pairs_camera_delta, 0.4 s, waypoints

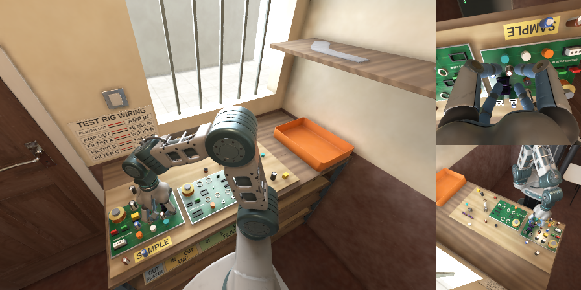R -216 244 664, 0 75 66, -91 -27 31, 42, tips 0 -31 157, 30 0 157, 0 30 157, -30 0 157. Base. Camera 716, 0 -76 -65

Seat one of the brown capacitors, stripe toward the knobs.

position x=-92 y=+109 z=-93 rotation rx=-0.4 ry=-2.8 rz=-2.3 thumb thumb_x=+0 thumb_y=+0 thumb_z=+0 index index_x=+1 index_y=+0 index_z=+0 middle middle_x=+0 middle_y=+0 middle_z=+0 ring ring_x=+0 ring_y=+0 ring_z=+0 | base forward=+0 left=+0 turn_left=+0.0
